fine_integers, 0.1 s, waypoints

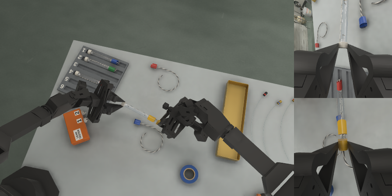R 390 63 892, -7 49 -87, 92 -31 -26, 18. L 436 222 891, 34 -63 -70, -75 26 -60, 17. Camera 130 64 1785, 36 7 -93, 19 -98 0
38984,6328,89240,-22029,-14792,-3031,1837,43591,22218,89105,14537,-24673,12120,1700

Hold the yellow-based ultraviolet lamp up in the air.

39166,6585,89164,-22122,-14807,-3072,880,43590,22225,89099,14359,-24788,12071,702
